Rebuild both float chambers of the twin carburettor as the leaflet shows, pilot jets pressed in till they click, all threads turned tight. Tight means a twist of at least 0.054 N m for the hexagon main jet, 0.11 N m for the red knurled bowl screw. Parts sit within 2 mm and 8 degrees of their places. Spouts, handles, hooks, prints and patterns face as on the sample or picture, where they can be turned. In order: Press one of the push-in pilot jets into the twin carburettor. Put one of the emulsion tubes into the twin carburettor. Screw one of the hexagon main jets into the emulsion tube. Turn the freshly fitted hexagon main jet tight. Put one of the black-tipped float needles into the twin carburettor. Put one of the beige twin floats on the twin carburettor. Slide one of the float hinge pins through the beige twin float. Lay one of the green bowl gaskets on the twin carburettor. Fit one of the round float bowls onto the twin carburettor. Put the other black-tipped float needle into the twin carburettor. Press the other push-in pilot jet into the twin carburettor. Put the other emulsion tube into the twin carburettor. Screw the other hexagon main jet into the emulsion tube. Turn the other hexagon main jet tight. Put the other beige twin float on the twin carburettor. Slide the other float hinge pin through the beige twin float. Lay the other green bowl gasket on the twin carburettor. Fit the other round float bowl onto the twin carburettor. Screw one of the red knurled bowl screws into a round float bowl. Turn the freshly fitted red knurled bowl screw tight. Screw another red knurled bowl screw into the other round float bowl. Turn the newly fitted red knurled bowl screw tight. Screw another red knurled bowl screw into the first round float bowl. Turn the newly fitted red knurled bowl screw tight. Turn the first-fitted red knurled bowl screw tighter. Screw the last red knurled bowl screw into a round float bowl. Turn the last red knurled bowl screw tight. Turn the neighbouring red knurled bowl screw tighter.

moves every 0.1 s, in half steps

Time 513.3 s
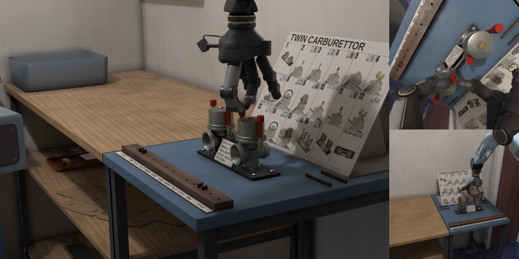C513 R529571595499600500548500588012t500481658i530624657m500516660r470624657e442433560

R500500500500520500500
R500500500500536500500t500499500m500495500
R500500500500562500500t500503498i500499501m500495497r500499501
R500502500500586500500t500509494i500496504m500485491r500496504
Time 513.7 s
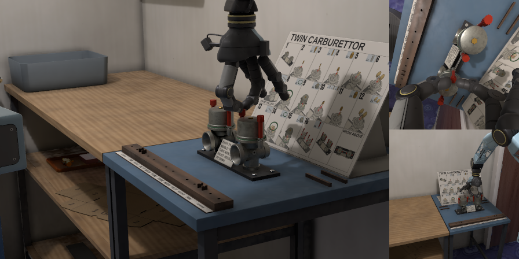C513 R529571595499600501568500573007t500482658i530624657m500513660r470624657e440434562

R498500499500598500500t500516490i500493506m500477484r500493506e467528538
R498500499499600502500t500517489i500492506m500475482r500492506
R498500499499600502500t500518489i500492506m500473482r500492506
R498500499500600500500i500492506m500473481r500492506e471532533
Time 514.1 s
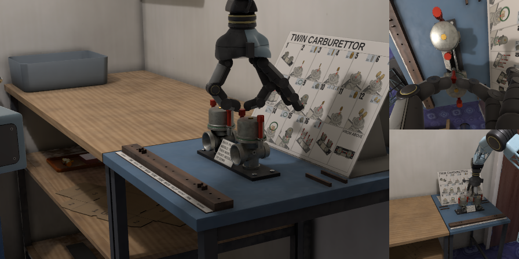C513 R529571595499600500599501513006t500483658i530616664m500513660r470616664e435440569

R498500499498598499500i500492505r500492505
R498502499498596499500t500518488i500492505r500492505
R498502499500596500500i500492505r500492505e473534531
R498502499500598500500i500492505r500492505
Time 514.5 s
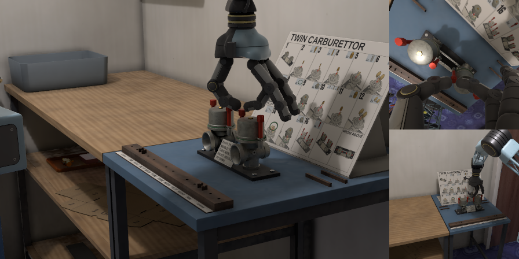C513 R530571595499600500585501448006t500484659i530607670m500513661r470606670e429446575

R498502499499598502500i500492505r500492505
R498502499499598502500i500491504m500472480r500492504e478538529
R498502499500596500500
R496502501498594499500
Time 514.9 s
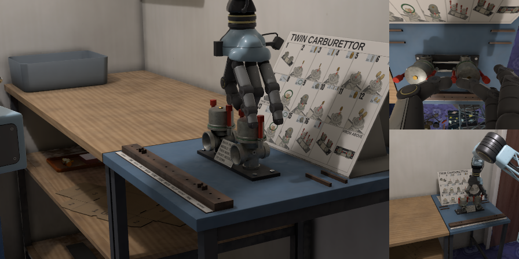C513 R530571595499600501534501406006t500484659i530596675m500514661r470597675e425453581

R497502501499594502500i500498501r500497501e480536523
R497502501499594502500
R497502501499594502500
R498502499498574499500e486530517
